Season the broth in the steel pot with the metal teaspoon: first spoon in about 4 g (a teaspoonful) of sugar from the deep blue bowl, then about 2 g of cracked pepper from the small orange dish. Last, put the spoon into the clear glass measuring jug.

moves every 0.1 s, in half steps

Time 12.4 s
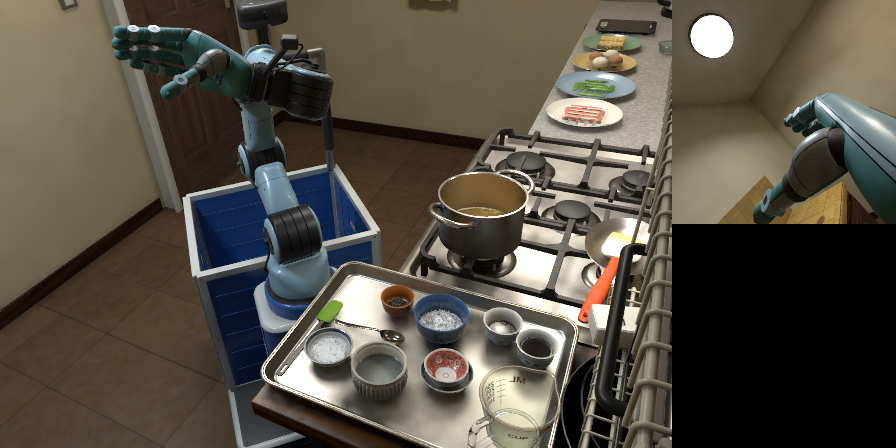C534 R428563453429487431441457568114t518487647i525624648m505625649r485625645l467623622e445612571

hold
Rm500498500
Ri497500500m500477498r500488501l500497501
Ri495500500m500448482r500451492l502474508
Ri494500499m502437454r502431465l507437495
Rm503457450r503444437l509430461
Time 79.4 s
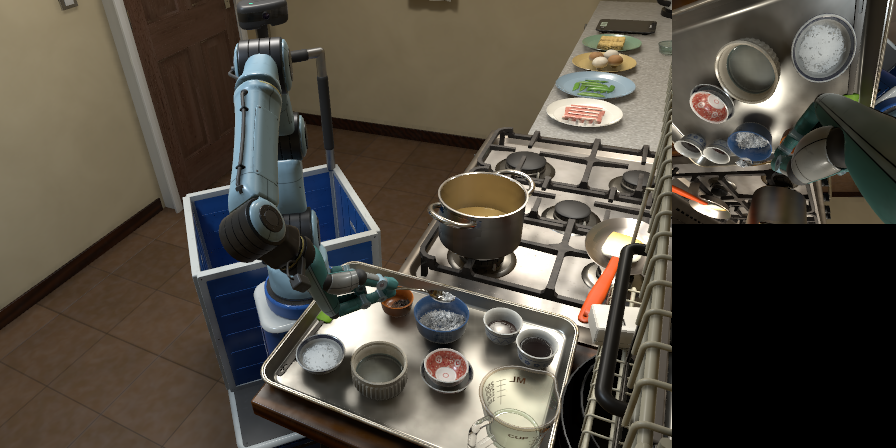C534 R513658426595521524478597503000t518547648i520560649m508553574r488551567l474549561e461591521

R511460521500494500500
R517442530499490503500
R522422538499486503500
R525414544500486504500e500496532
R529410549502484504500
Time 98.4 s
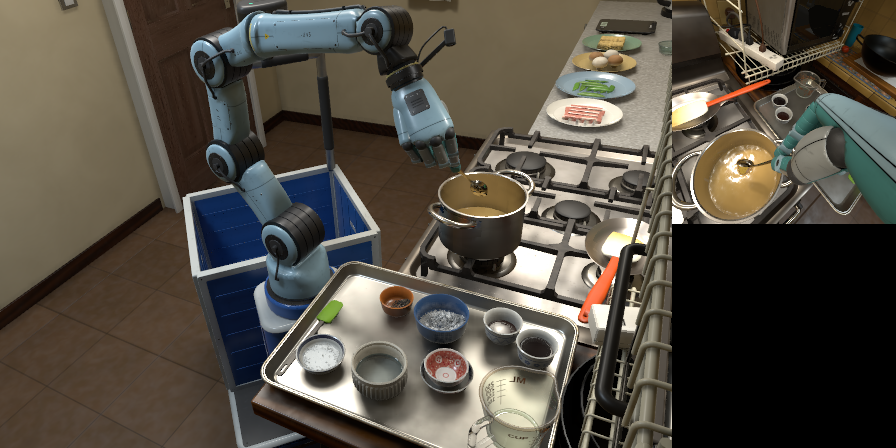C534 R547625470536592516509514401000t518547648i520560649m508553574r488551567l474549561e434594553

hold
hold
R494494496504504500500
R486486493509510501500
R474476485516518502500
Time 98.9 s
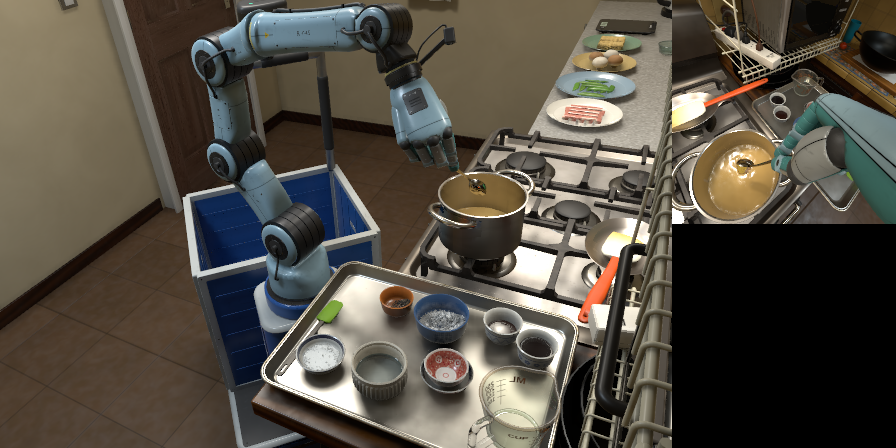C534 R545623469536592518505517402000t518547648i520560649m508553574r488551567l474549561e434593553

R464468480523526503500
R454466473528532506500
R449468471531536507500
R448480468531536507500
R447490466530538505500
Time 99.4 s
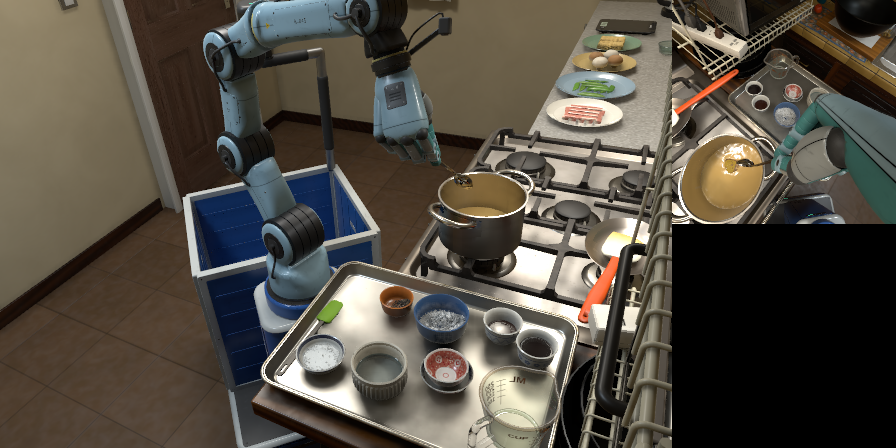C534 R536618464538588527482535408000t518547648i520560649m508553574r488551567l474549561e441590552

R446498464529538503500
R446502464531540502500
R445504466531540502500
R447506466532540504500
R448506468530538505500
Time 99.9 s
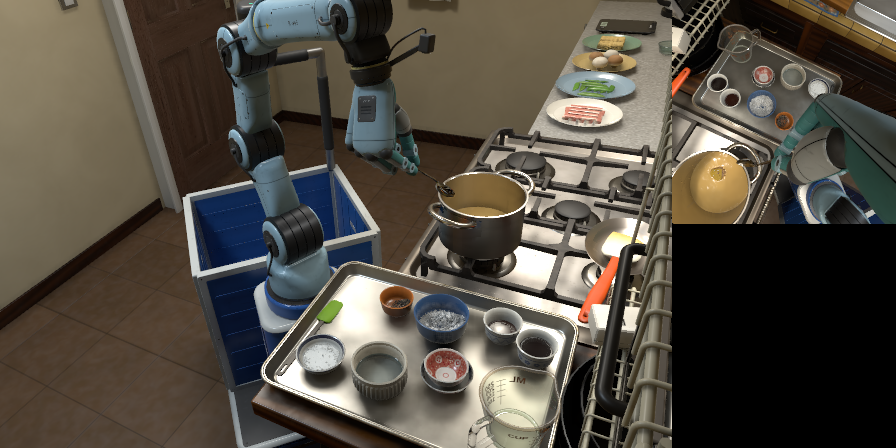C534 R525618458546582534458553427000t518547648i520560649m508553574r488551567l474549561e449588549

R447506466530538505500
R445508466529538503500
R447516466528538506500
R449530465527538508500
R450546462527538513500
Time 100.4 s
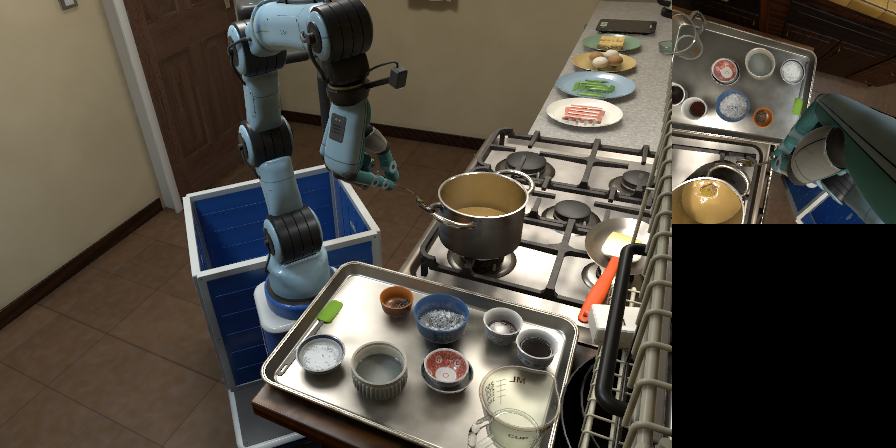C534 R515621451553577536440564453000t518547648i520560649m508553574r488551567l474549561e456586544

R450562462526538515500e525506455
R452572462525536518500
R454578463523534519500
R457580459522534521500
R460580460520532522500
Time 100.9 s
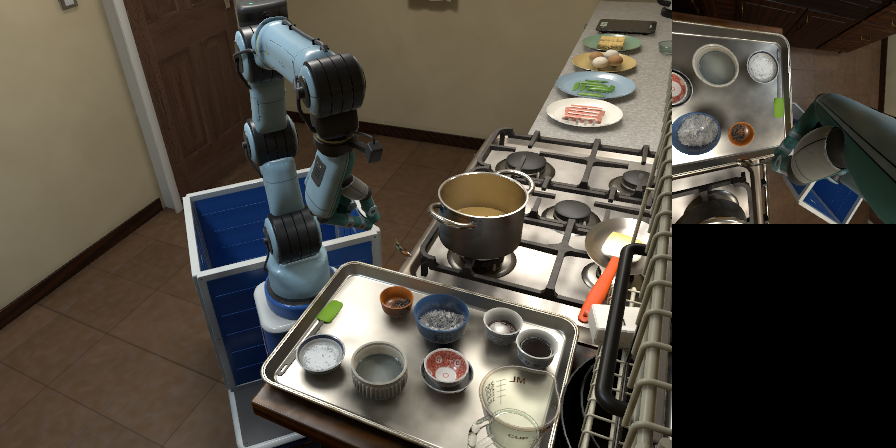C534 R505636442553577536423561482000t518547648i520560649m508553574r488551567l474549561e460587534

R465574462517528521500
R480562472511516521500
R494550481504504524500
R513540490494488528500
R523532499489478531500t505529488i505475488
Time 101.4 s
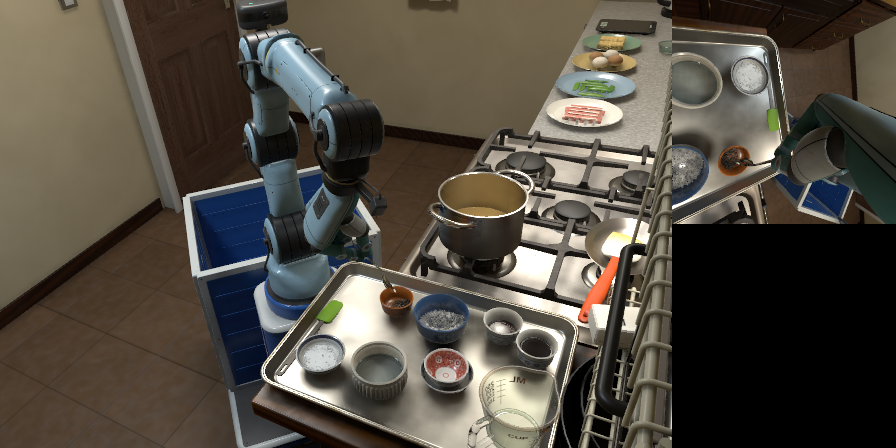C534 R502648438541584536413548489000t518547648i520560649m508553574r488551567l474549561e463588526

R528528504485474528500
R522526506487474521500
R513526505487476512500
R504526505489478500500
R491526504493484483500
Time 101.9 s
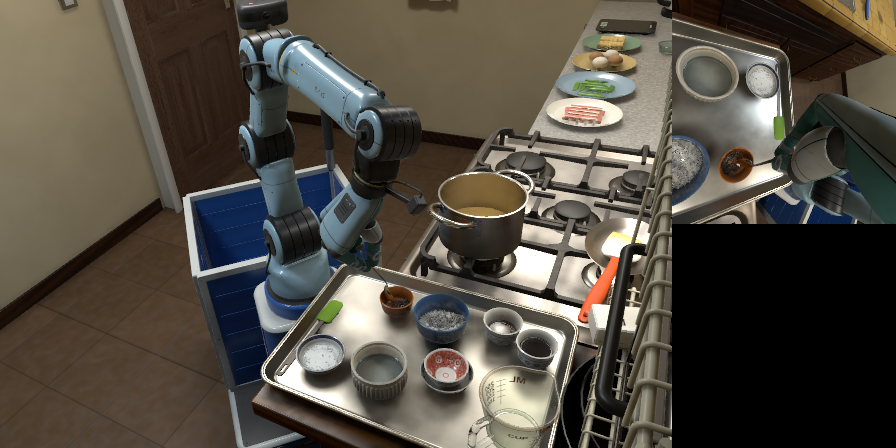C534 R505654439526590534412537470000t518548648i520561649m508553574r488551567l474549561e464589527

R479526502498492468500
R472526501500500459500
R470528500503508455500
R471530497507512454500
R472532496511514454500
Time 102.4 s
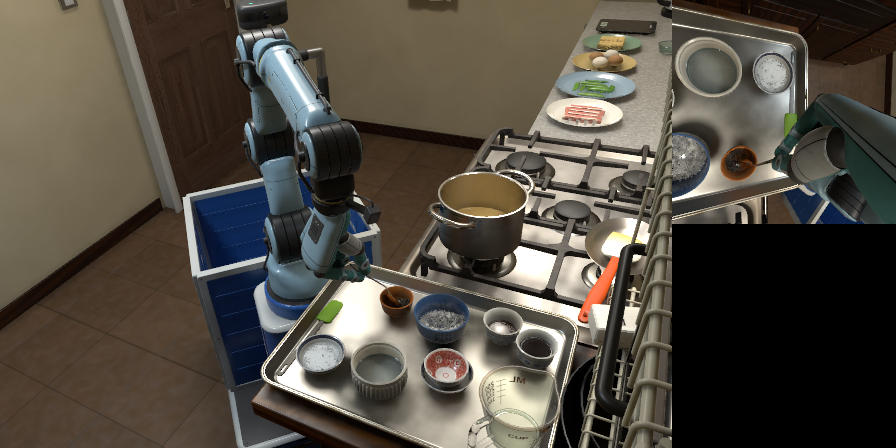C534 R501659439552578536426561472000t518548648i520561649m508553574r488551567l474549561e460590534

R474532495514516455500
R477534497517518458500
R479534496520518459500
R480534498521518461500
R481528497521516461500
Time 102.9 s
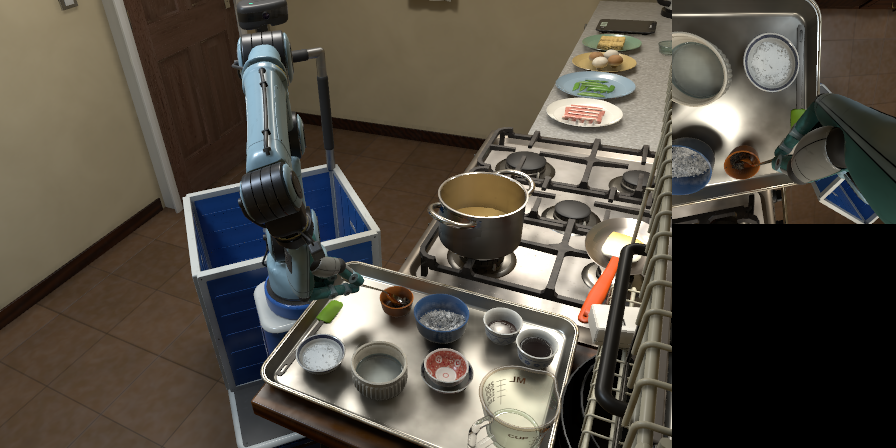C534 R498665438576554536445583490000t518548648i520561649m508553574r488551567l474549561e461591532

R484524498519512462500
R487518499514508466500
R488512498509504468500
R488504498504502472500
R488498496502500473500
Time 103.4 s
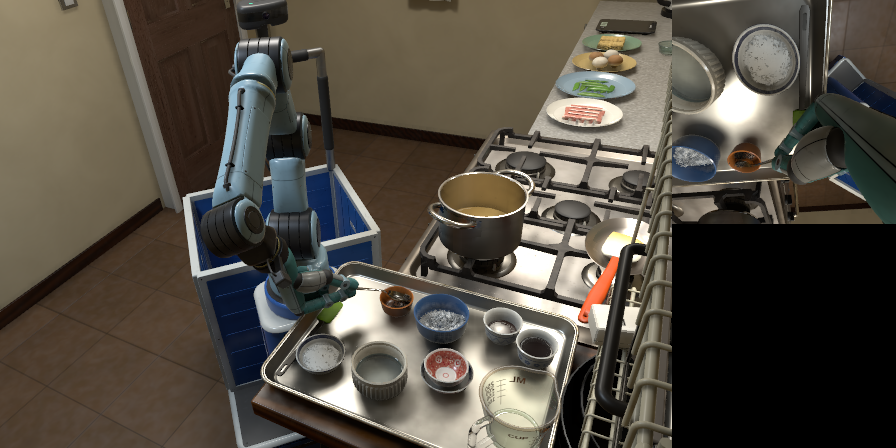C534 R496667438588532536466594499000t518548648i520561649m508553574r488551567l474549561e460592527

R487488495502500478500
R487482495501500480500
R488478496500500485500
R490480498499500487500
R495486498
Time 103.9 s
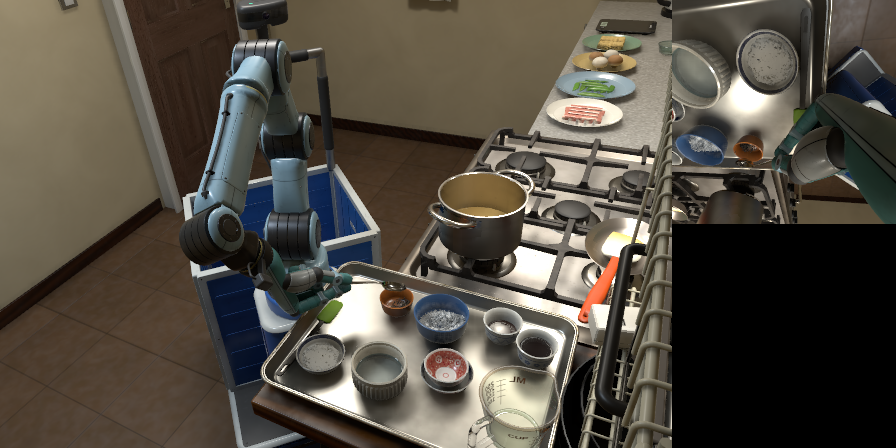C534 R493663437591522536477597499000t518548648i520561649m508553574r488551567l474549561e459592524

R497492499
hold
hold
hold
hold
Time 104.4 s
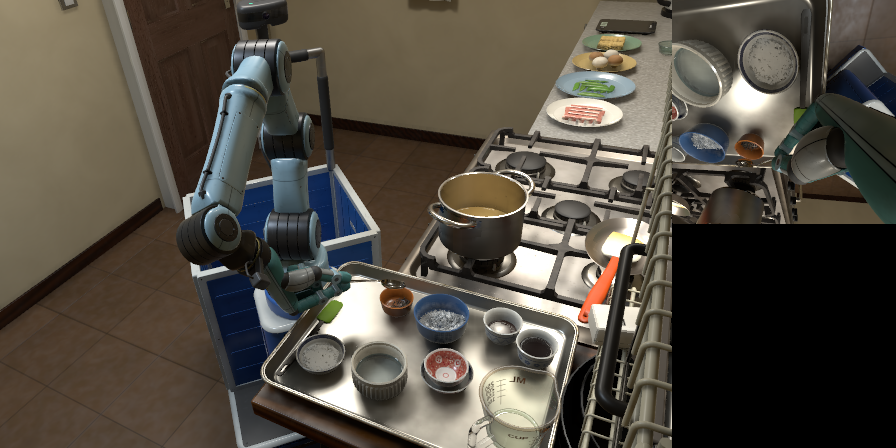C534 R493662437591520536479598499000t518548648i520561649m508553574r488551567l474549561e459592524

hold
hold
hold
hold
hold
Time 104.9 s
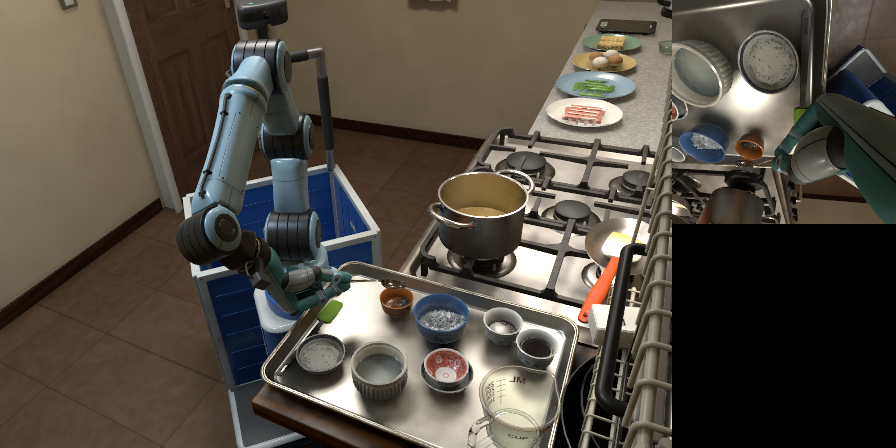C534 R493662437591520536479598499000t518548648i520561649m508553574r488551567l474549561e459592524

hold
hold
hold
hold
hold
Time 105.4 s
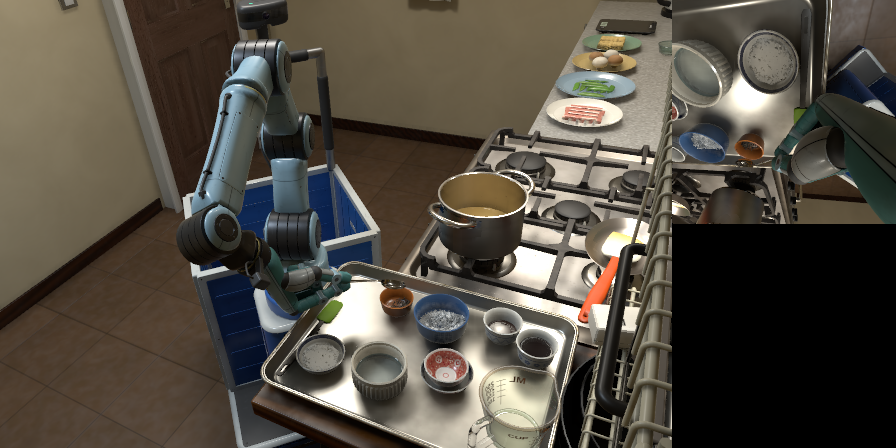C534 R493662437591520536479598499000t518548648i520561649m508553574r488551567l474549561e459592524

hold
hold
hold
hold
hold
